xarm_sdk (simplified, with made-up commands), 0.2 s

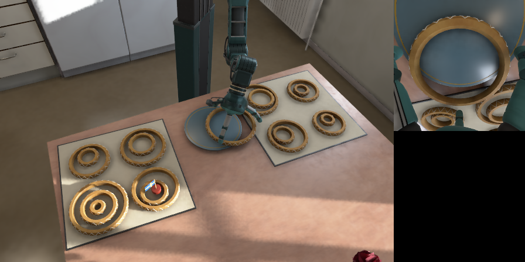R 277 -463 29, 0 0 -100, -1 100 0, 148, tips 0 -109 135, 93 54 138, -94 54 138. Base. Camera 508 -1227 948, -28 56 -78, 89 45 0
arm.set_servo_cartesian([277.1, -462.9, 28.8, -179.9, -0.2, -179.2])
arm.set_gripper_position(850)
arm.move_thumb(0.0, -108.5, 135.4)
arm.move_index(93.1, 53.8, 138.2)
arm.move_middle(-94.2, 54.4, 137.7)
base.move(0.0, 0.0, 0.0)

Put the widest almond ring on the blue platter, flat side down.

arm.set_servo_cartesian([277.2, -463.2, 15.6, -179.9, 0.0, -179.2])
arm.move_thumb(0.0, -108.3, 135.7)
arm.move_index(94.5, 54.8, 137.7)
arm.move_middle(-94.4, 54.7, 137.5)
base.move(0.2, 0.0, 0.0)
